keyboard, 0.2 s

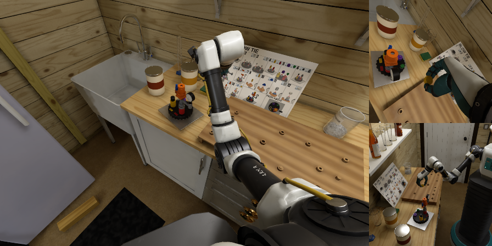R 118 394 569, 0 100 0, 7 0 100, 21, tips 15 29 124, 24 65 125, 6 65 125, -10 42 56, -22 42 51. Base. Head -21 48. Camera 1548, 0 75 67, 100 0 0

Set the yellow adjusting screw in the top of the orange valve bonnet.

> x15 B 0 13 4.1
